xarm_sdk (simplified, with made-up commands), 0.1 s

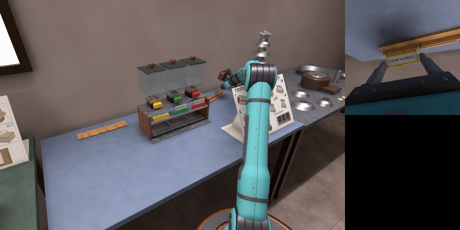R 692 -760 50, 72 -1 -69, 2 100 0, 89. Base. Camera -47 526 668, 60 -62 -50, -72 -69 -1
arm.set_servo_cartesian([691.7, -759.8, 50.4, -180.0, 46.2, 178.9])
arm.set_gripper_position(686)
base.move(0.0, 0.0, 0.0)

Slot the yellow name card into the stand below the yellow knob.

arm.set_servo_cartesian([691.7, -759.8, 50.7, -180.1, 46.2, 178.8])
arm.set_gripper_position(377)
base.move(-0.1, -0.1, 0.0)
